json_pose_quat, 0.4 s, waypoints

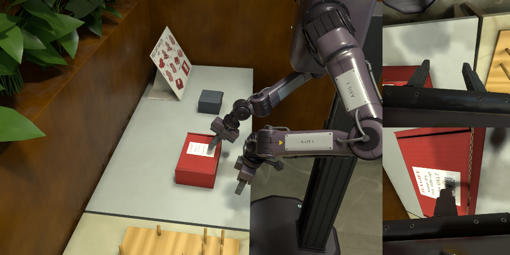R 391 43 105, 53 11 -84, -85 3 -53, 0. L 260 276 140, 21 -7 -97, 18 98 -3, 60. Base. Camera 278 1133 1027, 14 -79 -60, -99 -17 -2
{"right": {"position": [0.391, 0.043, 0.105], "rotation": [0.236, -0.679, 0.678, -0.154], "gripper": 0.000}, "left": {"position": [0.260, 0.276, 0.140], "rotation": [0.109, 0.089, 0.990, -0.027], "gripper": 0.060}, "base": [0.000, 0.000, 0.000]}

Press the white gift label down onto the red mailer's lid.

{"right": {"position": [0.394, 0.043, 0.091], "rotation": [0.237, -0.679, 0.678, -0.155]}, "base": [0.001, 0.001, 0.000]}
